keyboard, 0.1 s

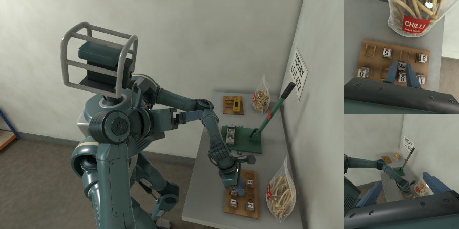R -12 338 444, 63 42 65, 77 -36 -52, 110. L 197 746 480, 41 90 -14, -33 1 -94, 24. Base. Camera 1671, -6 60 80, 100 10 0

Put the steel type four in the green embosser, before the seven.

L> f1 x24
